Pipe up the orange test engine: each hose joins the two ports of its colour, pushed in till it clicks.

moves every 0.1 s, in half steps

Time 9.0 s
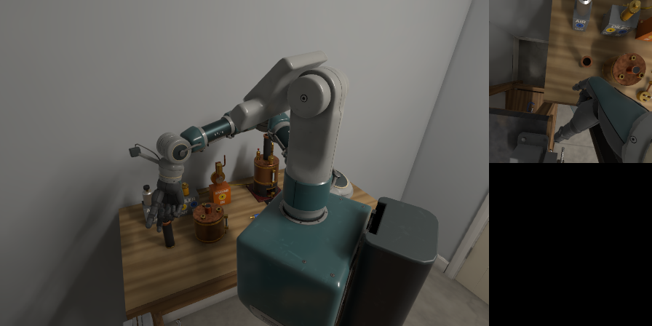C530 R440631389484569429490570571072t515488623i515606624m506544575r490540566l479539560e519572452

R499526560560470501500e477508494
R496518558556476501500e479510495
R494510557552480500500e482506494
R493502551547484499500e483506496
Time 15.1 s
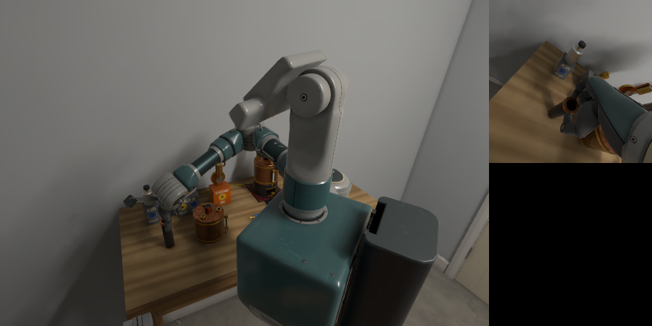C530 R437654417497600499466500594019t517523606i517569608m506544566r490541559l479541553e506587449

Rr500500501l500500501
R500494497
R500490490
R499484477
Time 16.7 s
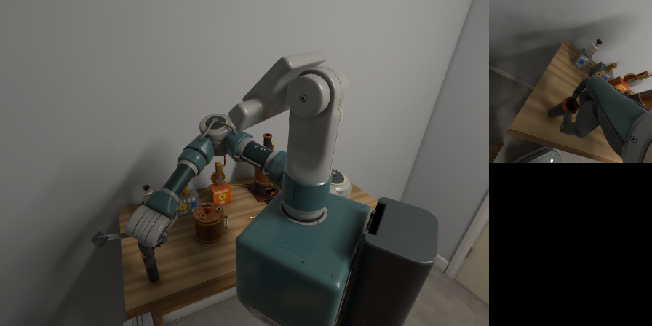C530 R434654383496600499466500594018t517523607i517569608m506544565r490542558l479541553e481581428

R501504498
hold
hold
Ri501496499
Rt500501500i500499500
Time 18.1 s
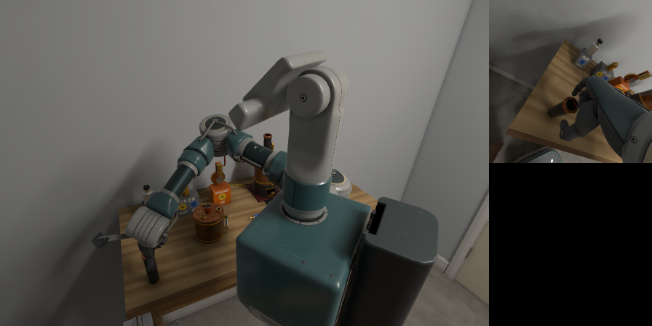C530 R434654383496600499466500594039t516510615i515583616m506544570r490541562l478540555e481581428

Rt499499502m500500503
Rr500500502l500500502
hold
Rr500499501
Rr500499501l500501501
hold
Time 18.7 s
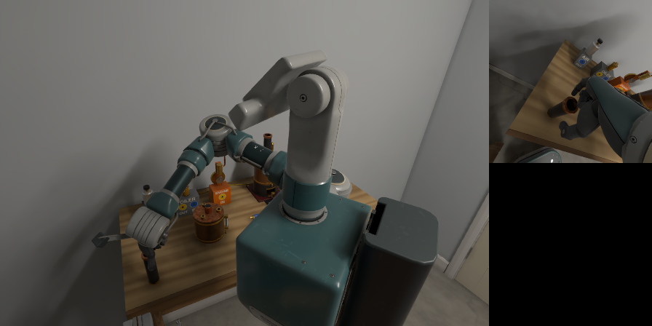C530 R434654383496600499466500594042t515508619i515586619m506544574r490540566l479539559e481581428

hold
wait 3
R501494496
R502484497
R503468500500502500500
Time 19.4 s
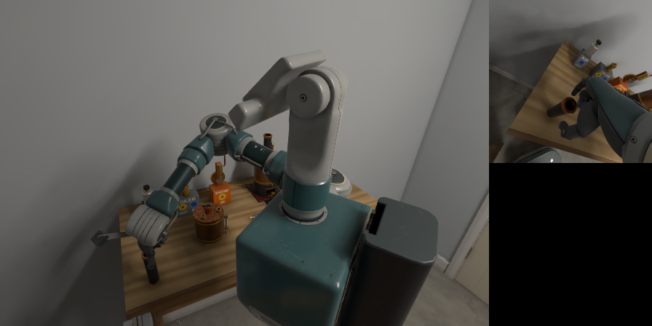C530 R434652383497600499466500594042t515508619i515586619m506544574r490540566l479539559e481580428

R505456503
R516454516500506500500
R527462534500510500500e533460523
R543476553500514500500e547456534
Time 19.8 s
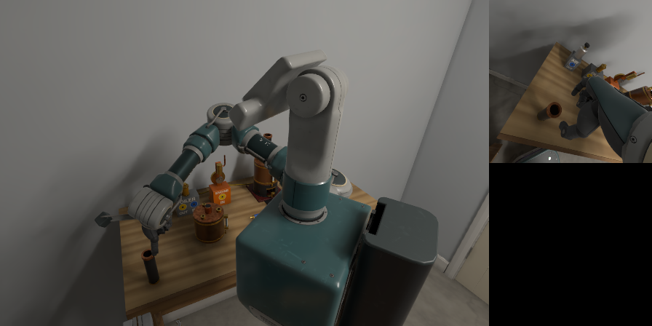C530 R438643388496600499471500596042t515508619i515586619m506544574r490540566l479539559e486574432

R553486567501520498500e555464539
R557492572501522498500e561462538
R558494573500522500500e567470540
R558496573501522498500e569486544
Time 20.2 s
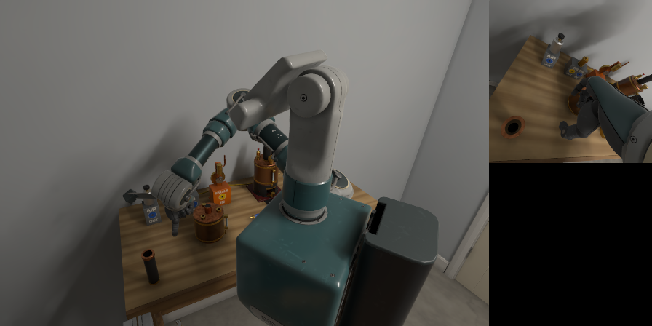C530 R451642405496600499487500599042t515508619i515586619m506544574r490540566l479539559e500566440

R558496573501522498500e572498544
R558494573501522498500
R557494572503522500500
R555494571503522500500
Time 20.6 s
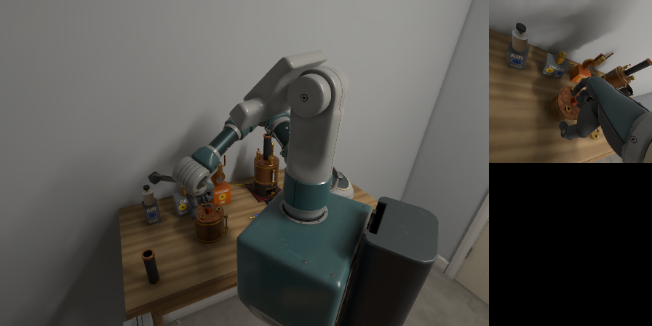C530 R463641421496600500504500600042t515508619i515586619m506544574r490540566l479539559e516566449

R550494565500520500500
R540496548500514500500
R526498529501510498500
R511498513
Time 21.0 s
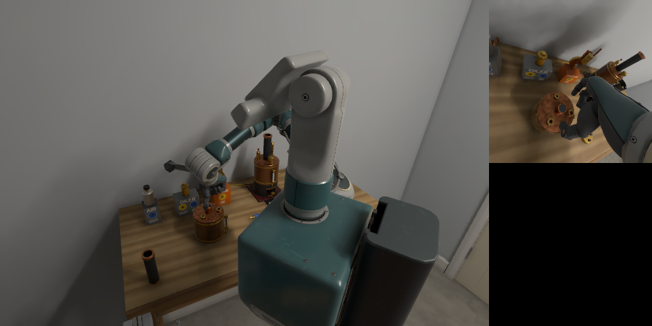C530 R471640431497600500514500599042t515508619i515586619m506544574r490540566l479539559e529568454

hold
hold
hold
R501506496t500502497i500497496
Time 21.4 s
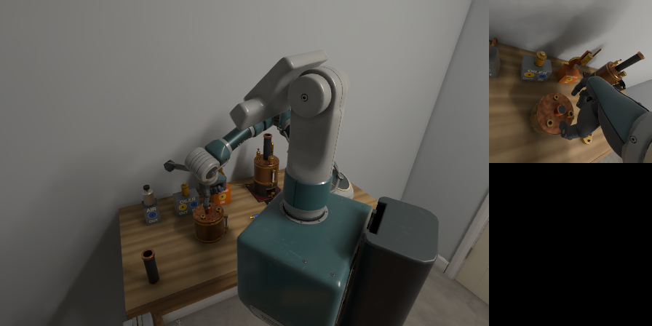C530 R471640431497600501514500599042t515508618i515585619m506544574r490540566l479539559e530568454

R501514496t501508489i501492489
R500522493t502511489i502489490e491504499
R500528493t501510492i501491494
R500526493t499499501i499501500
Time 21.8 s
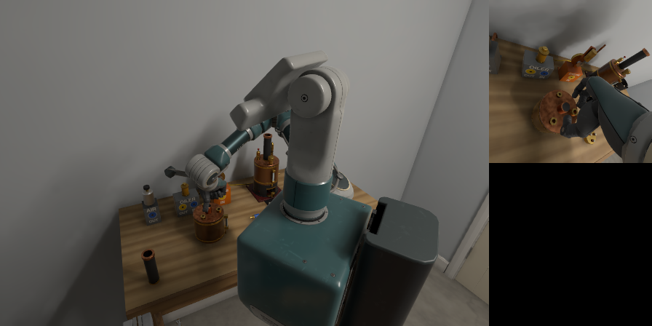C530 R471645430497600501514500599024t516520607i517574608m506544574r490540566l479539559e527569454

R499524494t500503498i500496498m500500497r500501498l500500498
R501520496t501503499i501497500m500500501r500501500l500500501
R501518496t501502498i501497499m500500501l500500501
R500512497r500500501
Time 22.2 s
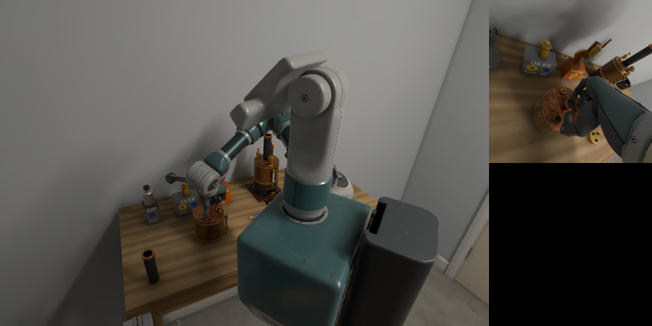C530 R470650430497600501514500599022t516521607i517571607m506544574r490541566l478539560e526572455

R500508497i500499500
Rt500502499i500496499m500500498r500500498l501500498
Rt500501500i499500500m500500501r500499500l501500500
R501500498t500502500m500500501
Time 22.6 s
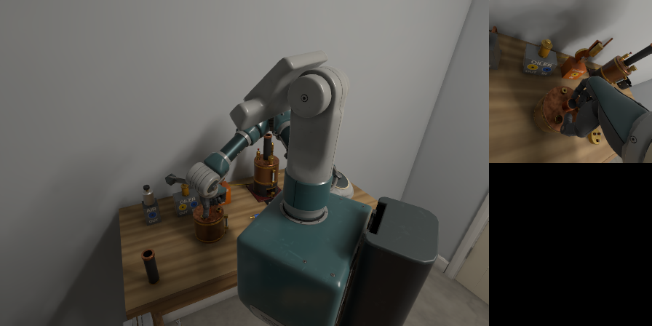C530 R470651430497600501514500599020t516522606i517570607m506544574r490540565l479539559e525572455

Rm500500501r500500501l500500501
hold
hold
Rt501505500i501495500
hold
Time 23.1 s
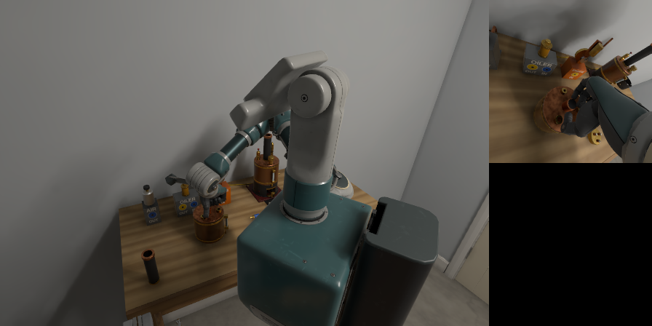C530 R470651430497600501514500599016t517525606i517569607m506544574r490540566l479539560e525572455

Ri501495500
Ri500495500
Rt500501500
Rt500502500i500501500
Rt500503500i500501500
Rt500499500i500499500
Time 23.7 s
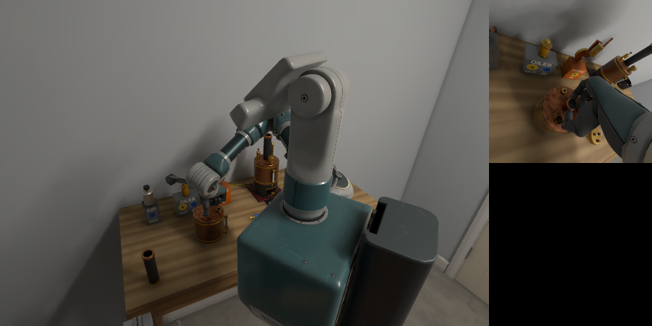C530 R470651430497600501514500599011t517529607i518566608m506544574r490540566l479539560e525572455

Rt501506497i501492497m500500498r500500499l500500499
Rt501509496i502488495m500500497r500500497l500500497
Rm500500497
R501498496t501510496i502489495m500500497r500500497l501500497
Rt501511496m500500497r500500497
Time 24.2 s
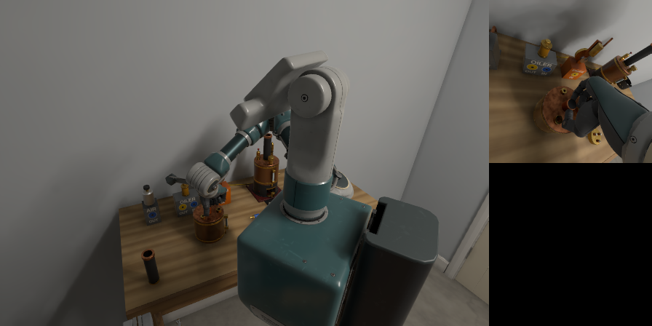C530 R470651430497600501514500599009t517530606i518564608m506544571r490540563l479539557e525572455

Rt501511495i502488494m500500497l501501498
Rm500500497r500500497l500500498
Rt501511495i502487494m500500497l500500498
Rm500500497r499500497l500500498
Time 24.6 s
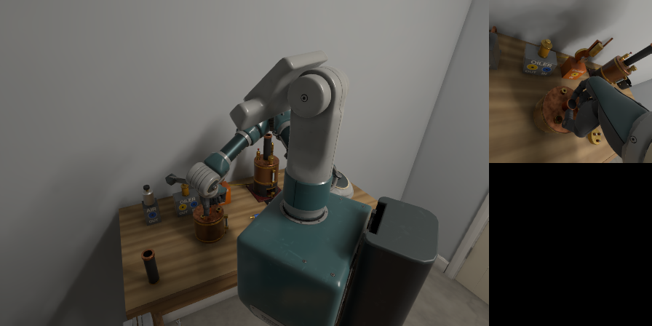C530 R470651430497600501514500599008t517530606i518564608m506544567r491540559l479540554e525572455

Rm500500497l500501498
R501498496r500501498
R501494496
R504492491t502513494i503486493m500501499r500501499l500501499
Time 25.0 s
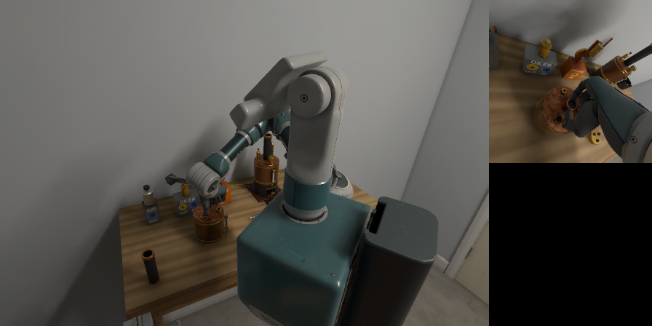C530 R470650430497600500514500599008t517530606i518564608m506544564r490541557l479541552e525572455

R510490483t502515492i504484491r499501499
R516490474t502517491i504482489m500501499
R519490469t501519489i501480487r500502499
R518494471t504522487i500479485
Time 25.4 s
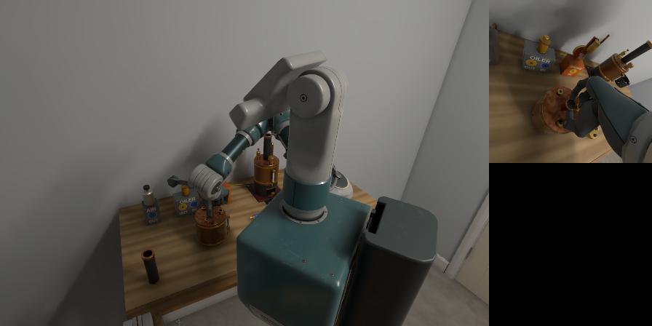C530 R473650426497600501514500599009t516530607i519563608m506545563r490542556l478542551e524572454

R515496476
R510500483t504524485i504477485
R505502489
R502504494
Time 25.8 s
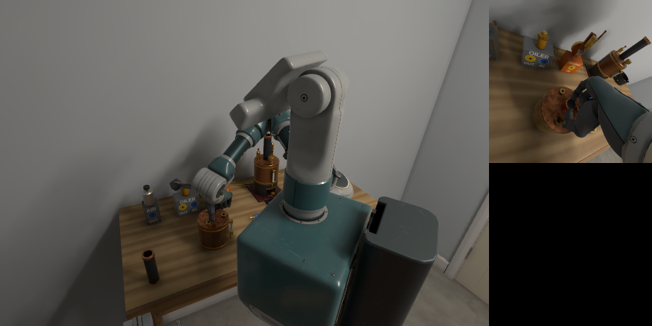C530 R475650423496600501514499599009t517530607i518563608m506545563r490543556l478542551e523572454

hold
hold
Rt502513494i503487494
Rt500501500i500499500
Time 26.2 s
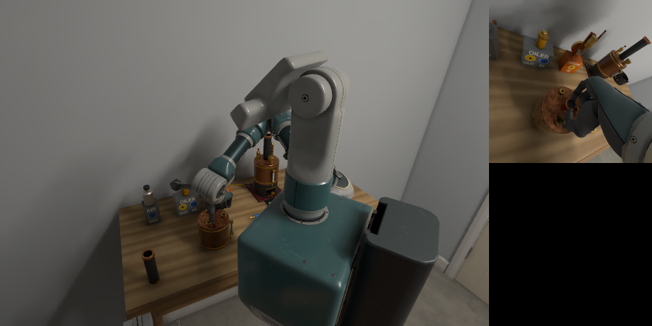C530 R476650422497600501514499599009t517530607i518563608m506545563r490543556l478541551e523572454

Rt500499500i500501500
Rt500498500i499502500
Rt500498500i499502500
Rt500497500i499503500
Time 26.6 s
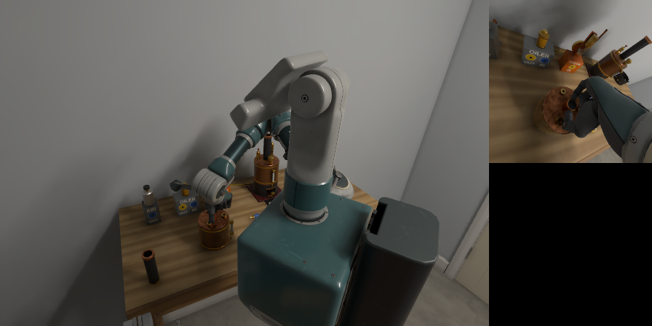C530 R475651422497600501514500599013t516528607i517565609m506545563r490543556l478542551e523572454

Rt500492499i499507499m500499504r500499504l500500502
Rt500492499m500499506l500499503
Rt500496499m500500506r500498507l501497504
Rt500501500i500501500m500500506l501498505
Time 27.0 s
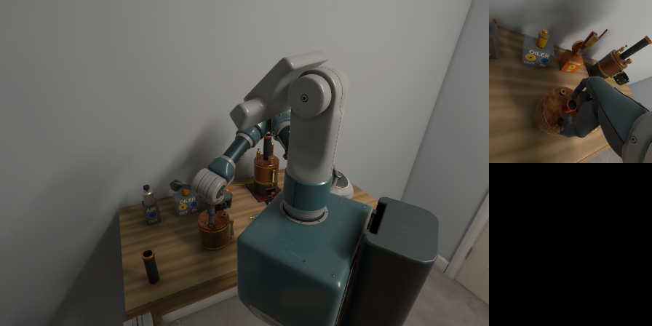C530 R476651423497600501514500599023t517520606i517572608m506544569r490541562l479539555e523572454

Rm500500505r500501503l500500503
Rm500499504r500500502l500500503
Rm500500502r500500502
Rr500499502
R501494496l500500501
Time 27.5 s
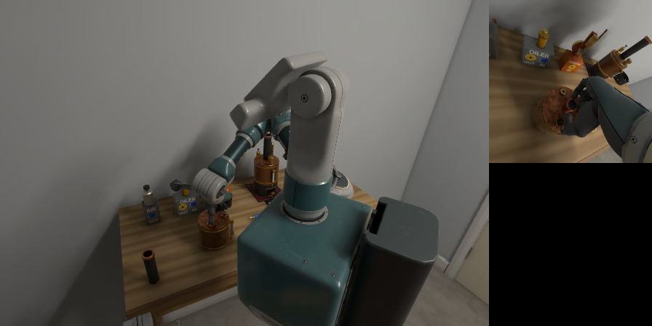C530 R476651423497600501514500599020t517522607i517572608m506544574r490541565l479539559e523572454

R501488496
R501476498
R503462500
R510458510502494501500
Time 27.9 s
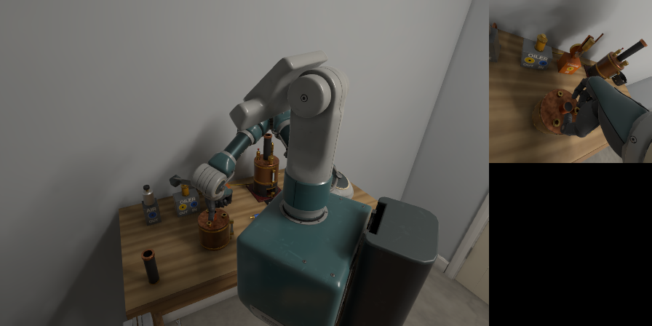C530 R476646423497600501514500599020t516522607i517572608m506544574r490541566l478539559e525570454

R518468527500488503500
R529488550500482503500e599506519
R540510568502474504500e628528520
R546524574501470506500e652556514
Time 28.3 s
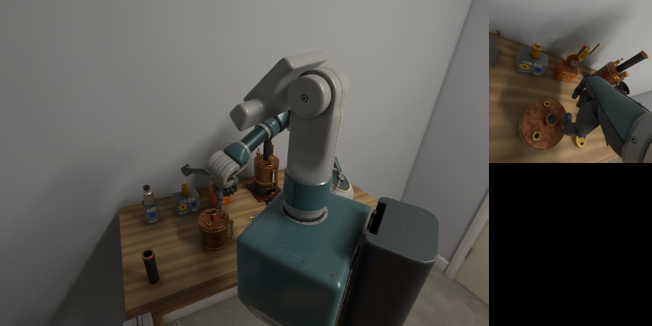C530 R481643433495600500500500600020t516522607i517572608m506544574r490541566l478539559e545571457

R552534571501468506500e666588500
R558540563501468506500e674606479
R564544558501466506500
R570546550501466506500
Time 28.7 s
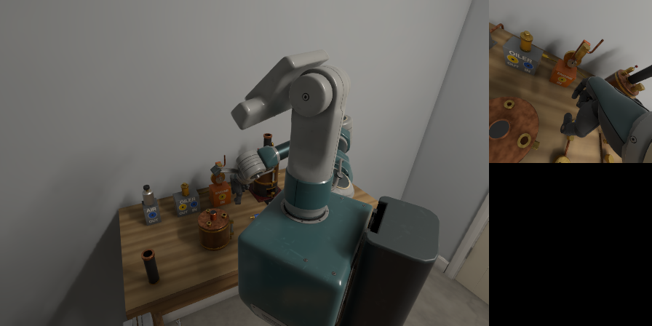C530 R493652447491600497476501597020t516522607i517572608m506544574r490541566l478539559e581591453

R575544539501466506500
R580542529499466504500e640554389
R580540522499466504500
R569532517500472503500
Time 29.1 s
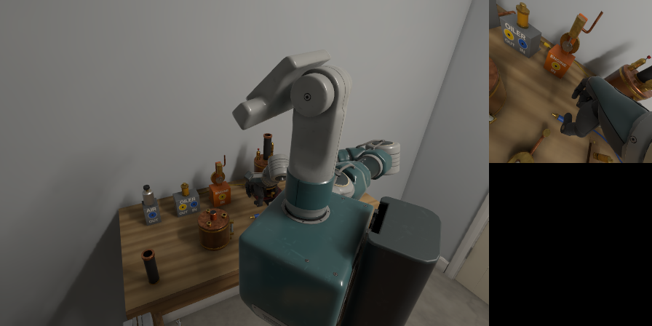C530 R510661454489599493452500588020t516522607i517572608m506544574r490541566l478539559e610602431

R549522510500480503500
R525512506500488503500
R509504501
hold
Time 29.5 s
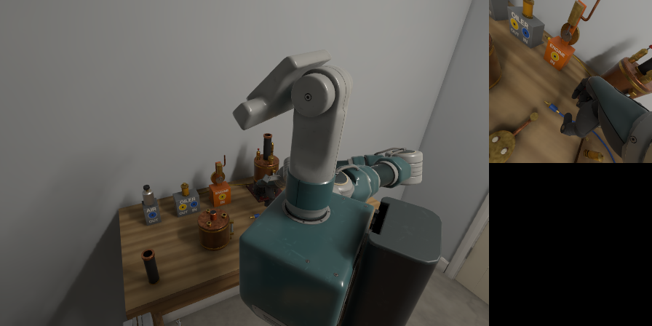C530 R517664456487599492443499582020t516522607i517572608m506544574r490541566l478539559e617603422

hold
hold
hold
R497502498
hold
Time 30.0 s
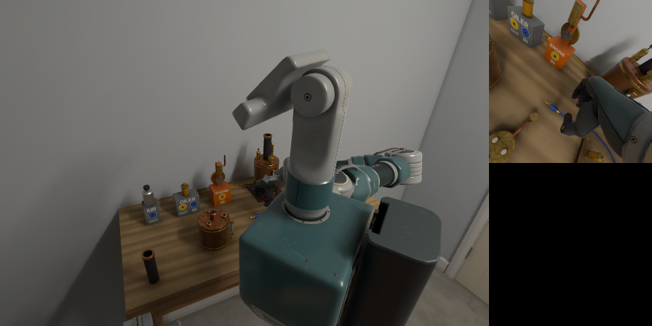C530 R516665456488599492443499582020t516522607i517572608m506544574r490541566l478539559e617603422

hold
hold
R496510495t500502500i500497500
R492524494500498497500t500503499i500497499
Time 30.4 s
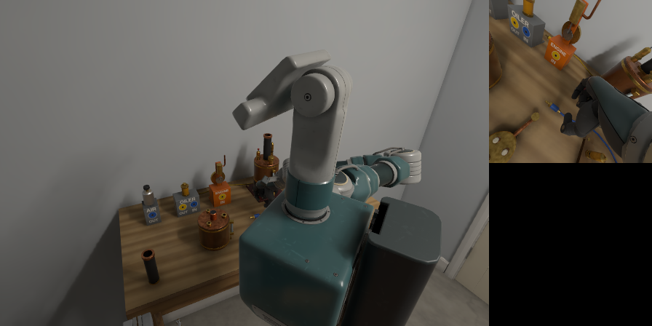C530 R516666456488599492443499582019t517523607i517570608m506544574r490541566l478539559e617603423

R487538494t501510497i502491497m500500498r500500498l501500498
R485548490t500501500i500499500m500500501r500500501l501500500e484504523
R486548488t501507498i501493498m500500499r500500499l500500499e481504523
R487540491t500497502i499503502m500500501r500500501l500500501e481494526
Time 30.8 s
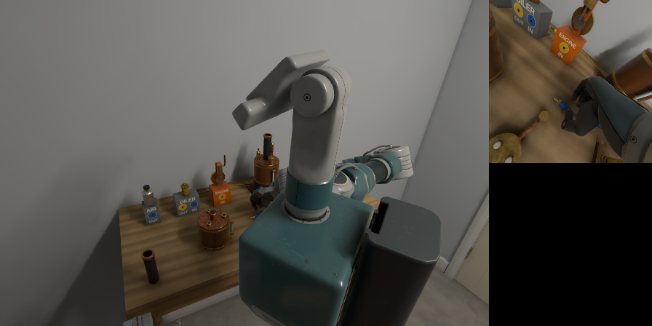C530 R513676454489599492442500582009t517530605i518564606m506544573r490541565l479539558e613603428

R490532493t500497501e483488524
R496524495e486490517
R500516497i500501500e494494508
R500508497e493494507
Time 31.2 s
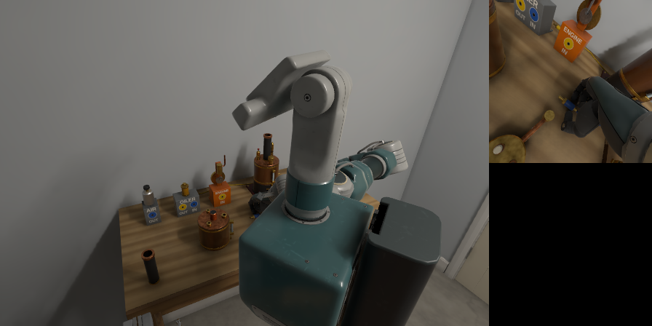C530 R512680454489599492442500582015t517526606i517568607m506544574r490541566l479539559e610601432

R500508497
hold
hold
R501502498t501504501i501496501
R501498498
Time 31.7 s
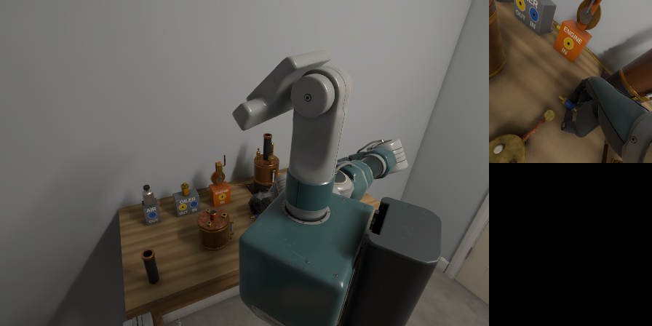C530 R512680454489599492442500582012t517528606i518566607m506544574r490541566l479539559e609600432

R500498497i500496501
Rt500503500i500495500
Ri500495500
Rt500502500i501495500
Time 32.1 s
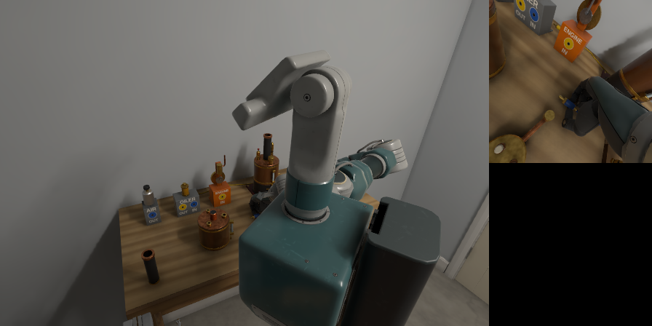C530 R512680453489599492442500582006t517531606i518560608m506544574r490541566l479539559e609600432

Rt500502500i501495500
Rt500503500i500497500
Rt501510495i501490494m500500499r500500499l500500499
Rt503520487i504481486m500500497r500500497l500500498
